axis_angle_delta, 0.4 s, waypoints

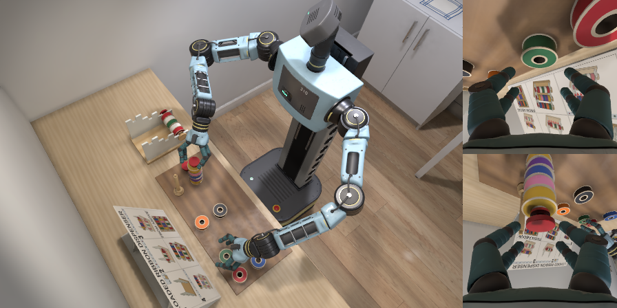R 563 -61 197, 52 36 -77, -55 83 1, 57, tips 19 -36 131, 19 37 131, -19 35 131, -19 -35 131. L 650 274 70, 47 -43 -77, 68 74 0, 73, tips 19 45 131, 19 -45 132, -19 -43 131, -19 44 131. Base. Camera 860 524 1333, -33 -40 -86, -81 59 4

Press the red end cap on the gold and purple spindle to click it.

right position: 1.4 -1.9 2.2; gripper: 5.6; thumb: 0.0 0.0 0.0; index: 0.0 0.0 0.0; middle: 0.0 0.1 0.0; ring: 0.0 0.0 0.0
left position: 0.0 0.0 0.0; gripper: 7.3; thumb: 0.0 0.0 0.0; index: 0.0 0.0 0.0; middle: 0.0 0.0 0.0; ring: 0.0 0.0 0.0
base: 0.0 0.0 0.0
